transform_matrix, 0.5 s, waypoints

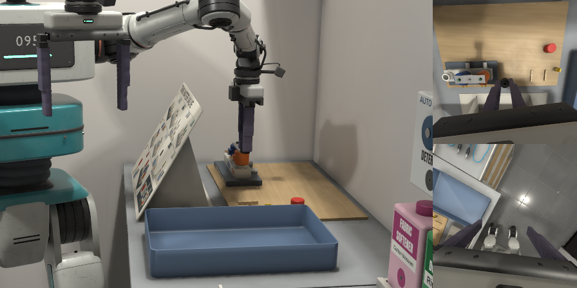R 440 23 332, 0 0 -100, 0 -100 0, 128. L 123 564 132, -1 0 -100, 97 -23 -1, 23. Base. Camera 1617 -382 566, -84 48 -24, 49 87 2
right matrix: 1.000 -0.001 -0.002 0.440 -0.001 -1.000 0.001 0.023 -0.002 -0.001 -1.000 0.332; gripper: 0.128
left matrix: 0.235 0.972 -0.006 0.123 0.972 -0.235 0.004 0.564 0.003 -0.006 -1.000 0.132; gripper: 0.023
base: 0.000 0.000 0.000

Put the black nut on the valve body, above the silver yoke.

left matrix: -0.486 0.874 -0.003 0.050 0.874 0.486 -0.002 0.597 0.000 -0.004 -1.000 0.157; gripper: 0.001
